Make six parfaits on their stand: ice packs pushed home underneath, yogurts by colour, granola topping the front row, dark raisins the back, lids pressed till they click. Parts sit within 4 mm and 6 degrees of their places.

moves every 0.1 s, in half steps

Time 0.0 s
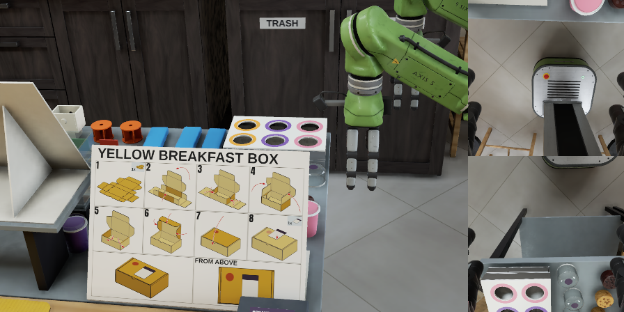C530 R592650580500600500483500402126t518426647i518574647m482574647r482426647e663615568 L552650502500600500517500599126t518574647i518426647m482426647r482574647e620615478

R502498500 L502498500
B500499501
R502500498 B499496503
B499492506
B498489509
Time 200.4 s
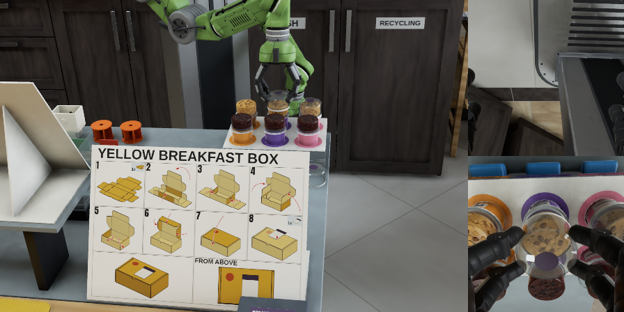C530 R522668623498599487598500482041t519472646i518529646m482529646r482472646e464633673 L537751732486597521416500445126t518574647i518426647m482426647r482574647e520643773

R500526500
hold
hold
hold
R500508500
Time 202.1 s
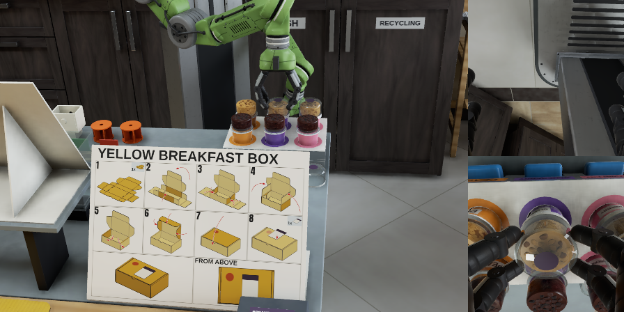C530 R522673623498599487598500482045t519470646i518531646m482531646r482470647e464635673 L537751732486597521417500445126t518574647i518426647m482426647r482574647e520643773

Rt500498500i500502500m500502500r500498500
Rt500495500i500506500m500506500r500495500
Rt499488500i500512500m500512500r500488500
R500500500i500511500m500511500r500489500
hold
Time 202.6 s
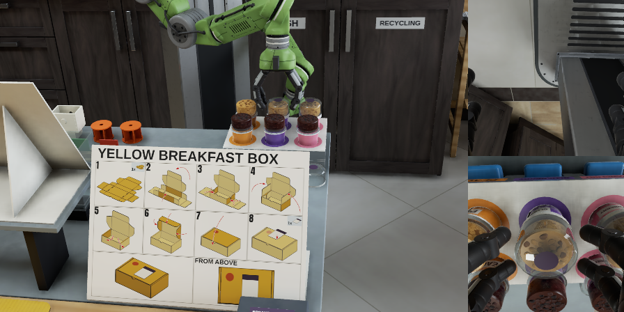C530 R522673623498599487598500482063t519460646i518539646m482539647r482461647e464635673 L537751732486597521417500445126t518574647i518426647m482426647r482574647e520643773

hold
R500476500m500501500
R500454500
R499456492500498500500
R496470480500494500500
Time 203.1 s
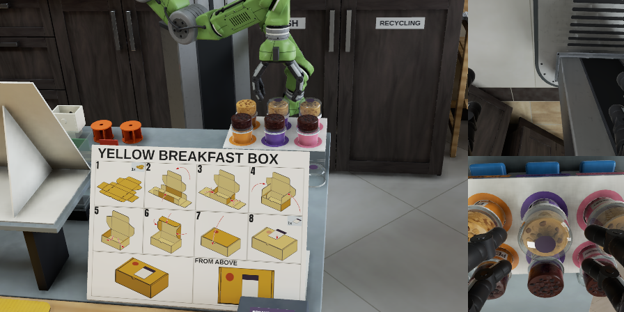C530 R522667622499599487598499483071t518457646i518544646m482544646r482456647e465631672 L537751732486597521416500445126t518574647i518426647m482426647r482574647e520643773

R493482451500486500500
R489490425500478500500
R479498406500472500500e518486462 Le500502500
R469504401498470500500
R457508405498470500500
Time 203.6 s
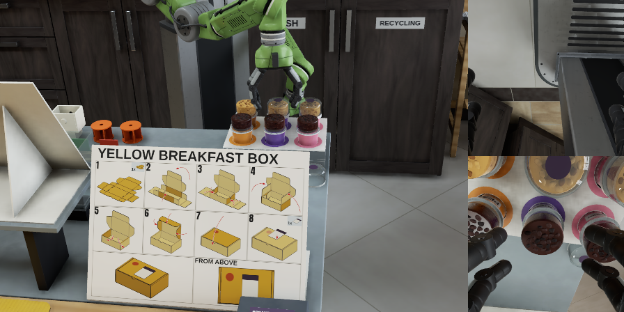C530 R518664602501599487600499504071t518457646i518544646m482544646r482456647e469628664 L537751732486597521416500445126t518574647i518426647m482426647r482574647e520643774

R446512412498470500500
R433516421498470500500
R422520432498470502500
R413524447496470502500
R407530461496470500500
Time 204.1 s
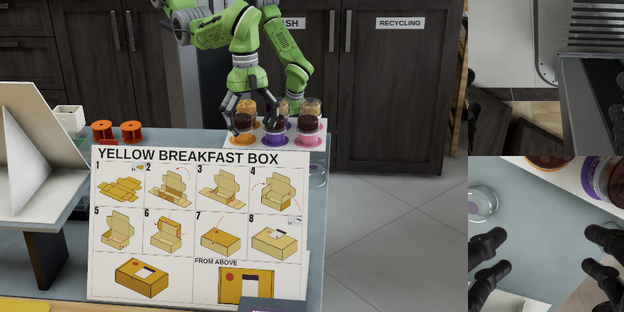C530 R500669581505599488595500532071t518457646i518544646m482544646r482456647e467628656 L537751732486597521416500445126t518574647i518426647m482426647r482574647e520643774

R406538473498472500500
R407546483498474502500
R414558492498476502500
R426566497500480502500
R448560501500486502500
